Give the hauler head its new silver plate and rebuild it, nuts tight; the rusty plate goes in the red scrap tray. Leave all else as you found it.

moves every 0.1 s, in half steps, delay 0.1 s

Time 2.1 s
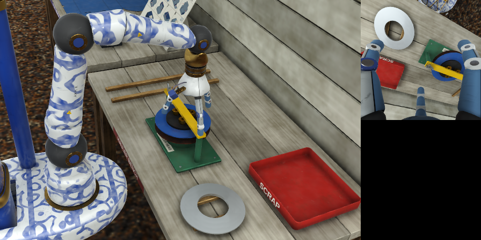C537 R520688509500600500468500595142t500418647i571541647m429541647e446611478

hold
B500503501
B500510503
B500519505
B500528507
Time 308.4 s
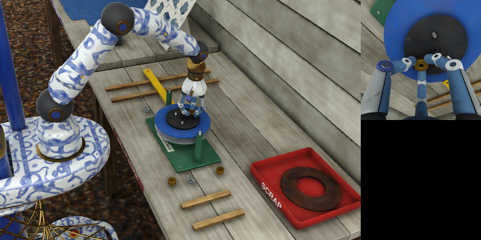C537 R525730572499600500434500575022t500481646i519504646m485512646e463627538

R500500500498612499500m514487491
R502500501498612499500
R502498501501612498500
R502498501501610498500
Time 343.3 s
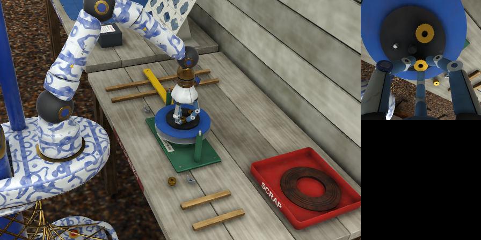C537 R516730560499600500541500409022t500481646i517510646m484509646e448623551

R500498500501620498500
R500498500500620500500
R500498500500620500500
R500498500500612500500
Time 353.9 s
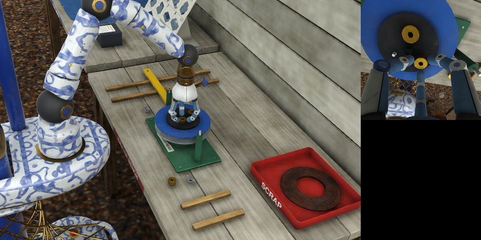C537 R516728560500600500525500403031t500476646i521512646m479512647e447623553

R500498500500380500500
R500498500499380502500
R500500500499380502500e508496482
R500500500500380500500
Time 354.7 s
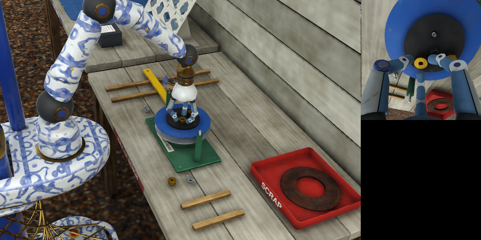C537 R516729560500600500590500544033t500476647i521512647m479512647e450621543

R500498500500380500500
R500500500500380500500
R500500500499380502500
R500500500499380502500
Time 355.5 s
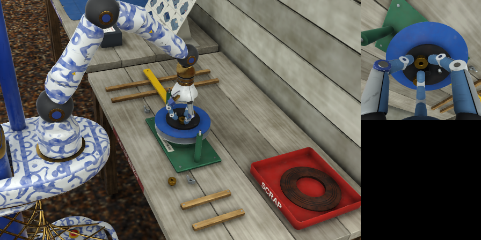C537 R516728560500600500440500580033t500476647i521512647m479513647e453621534

R499506497500380500500
R498512499500388500500
R500510500500428500500
hold
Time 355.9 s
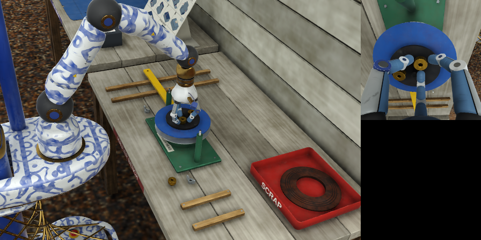C537 R516730560500600500400500506033t500476647i521512647m479512647e455621530

hold
hold
Rt500506500i496498500m504497500
R500500500500502500500
R500500500500504500500t500506500i495497500m504497500
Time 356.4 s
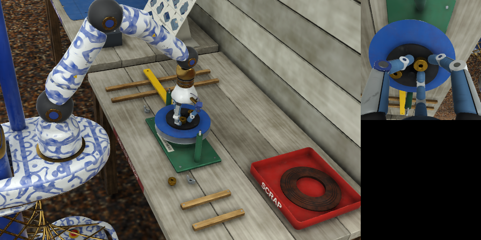C537 R516730560500600500400500495031t500477647i521512647m479512647e456621530

R500500500500504500500t500501500i495497500m505497500
R500500500500504500500t500503499i498499499m502499499
R500500500500510500500t500508496i493496496m508496496
R500500500500548500500t500513494i487493492m514492492
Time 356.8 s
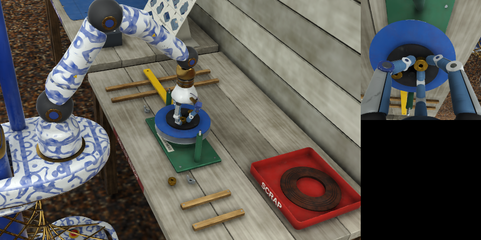C537 R516730560500600500400500497025t500480648i518510647m482510647e456621530

R500500500500588500500t500515493i483491491m517490491
R498498499500606500500
R498498499500610500500m515490491
R500500500500612500500m512487492
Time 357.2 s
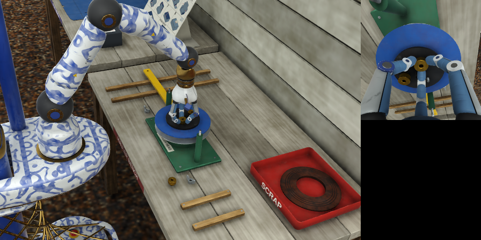C537 R516730560500600500412500548022t500481647i517509646m485512646e455621532

R500500500500608500500i483496492m510483492
R500500500500582500500
R500498500500554500500
R502500501500540500500i483496492m512483491
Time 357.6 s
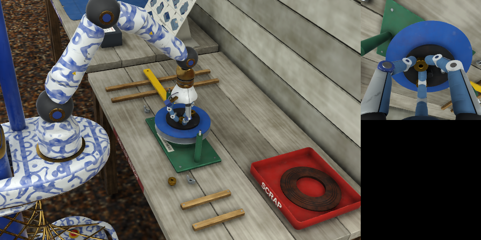C537 R516730560500600500467500594022t500482647i517508646m485513646e453621536

R502500501500536500500
R502498501500536500500
R502500501500542500500
R502500501500568500500e496502520
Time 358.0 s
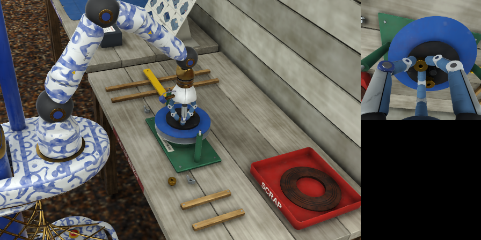C537 R515730560500600500495500600022t500481647i516509646m484512646e453621537

R503500499500594500500m512483491
R503500499500608500500
R503500499500612500500
R503500499500612500500
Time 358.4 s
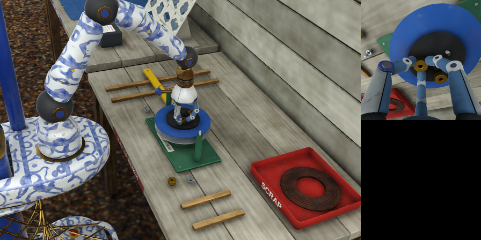C537 R515730560500600500554500584022t500481647i516509646m483511647e452621541

R503500497500612500500
R502500496500612500500i484497493m512482491
R502500496500612500500i483501493m512482490
R502500496500612500500
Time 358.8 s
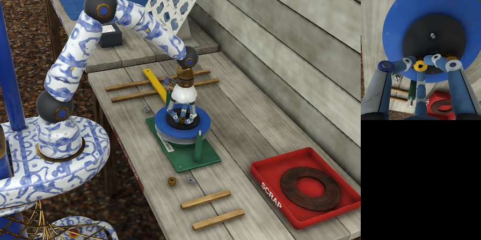C537 R516730560499600500598501519022t500481647i516507645m483511647e450622545

R500500496498612499500
R500500496498612499500e489508530
R498500495500612500500i486495493
R497500497500612500500
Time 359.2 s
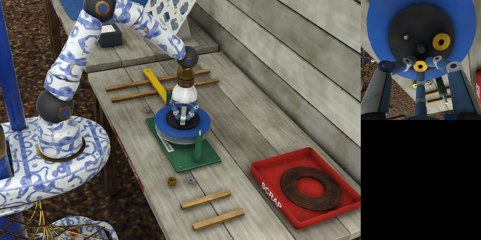C537 R516731560500600500581500441022t500481647i514510646m482510647e449623550

R499500497500612500500
R502500496500612500500i480498492m515493493
R501500494500614500500t500511495i479500492m516499494
R501500492498614499500m516503495
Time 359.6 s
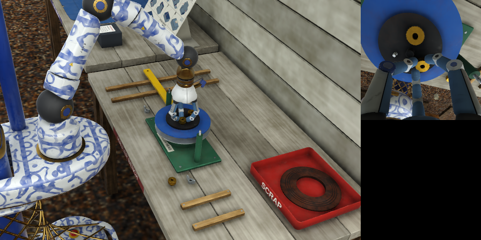C537 R515730561500600500503500400019t500485645i520505646m482498644e446625557

R501500492498612499500e491518540
R500500491500612500500t500508496i477504491m517499493e490520542
R498500490500606500500i476506491m518497492
R496500489499568502500i477509492m516495493
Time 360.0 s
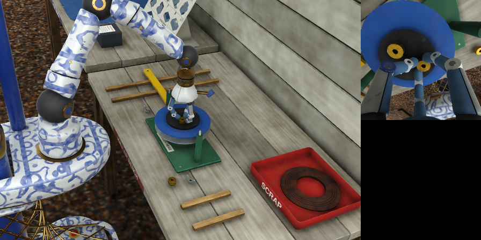C537 R516730561500600500437500423018t500486645i519500645m482505645e445628563

R495500491497528501500t500507497m515492492
hold
Rm515489492
R498498499500500500500
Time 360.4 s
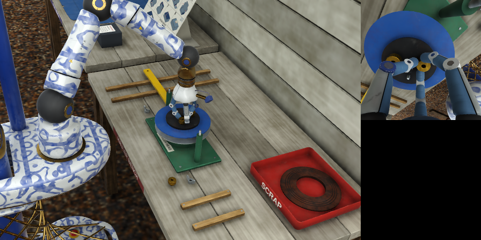C537 R517730561500600500416500445019t500486645i518497644m482508646e444630567

hold
Rm517489491
Rt500506498i477509492m522491489
Rm522494489
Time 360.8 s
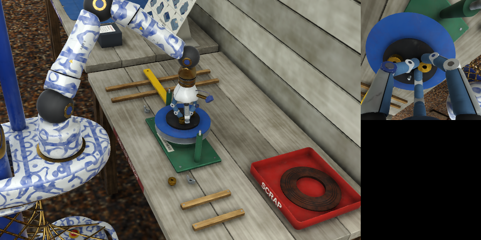C537 R517730561500600500416500445015t500488644i517499645m482503645e445630567

Rt500505498i479507492m518494491
R492498494t500502499i490502497m509498497
R489500491499498502500t500499500i499500500m499500500
R487500490i500501500m499501500
R491500491499496502500t500500499i501503500m499502500
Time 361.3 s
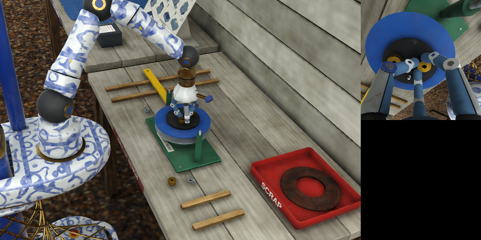C537 R517730561500600500416501445018t500486646i519498645m482502645e444630566

R492478488499480502500t500501499m499503500
R494444480499456502500t500500498i501504500m498503500
R493434462499432502500t500492499i506510501m494508500
R492456439499412502500t500488501i506511501m495508501
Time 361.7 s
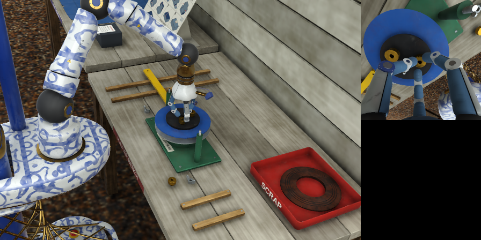C537 R515725559500600500426500433022t500484645i520501645m479505646e442627562

R491482426500400500500i504510501m497507501
R490494419500396500500i501506501
R488498418500396500500t500498500m500502500
R488498418499398502500i500502500
